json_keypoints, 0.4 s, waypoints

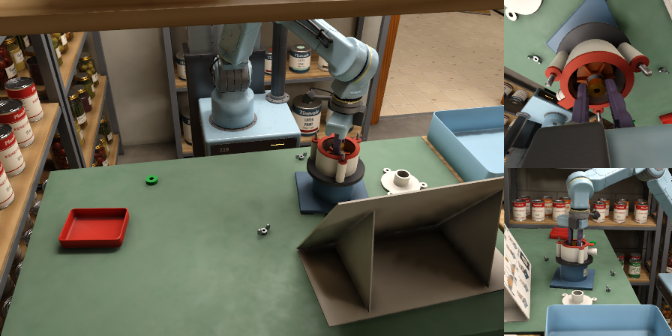R 588 178 148, 0 -1 -100, 83 -56 1, 23. Base. Camera 1390 -173 721, -78 14 -61, 17 98 1
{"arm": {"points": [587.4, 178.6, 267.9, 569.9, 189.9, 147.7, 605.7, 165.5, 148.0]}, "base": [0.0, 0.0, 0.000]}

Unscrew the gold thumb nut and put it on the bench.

{"arm": {"points": [586.6, 169.6, 267.0, 577.4, 166.6, 147.0, 596.9, 171.5, 147.0]}, "base": [0.0, -0.1, 0.000]}
